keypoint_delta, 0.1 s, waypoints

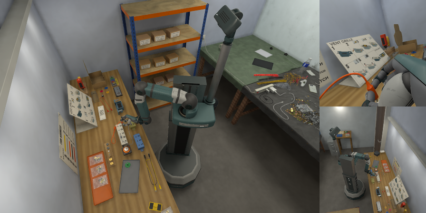R -339 1183 858, -80 46 -39, -53 -21 82, 1, tips 18 34 106, 19 56 108, 7 45 63. Base. Camera 1311, 0 75 67, 100 0 0

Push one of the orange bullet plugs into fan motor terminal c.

R503509492500504505504505497t501508496i501494497m500500500 B500500500
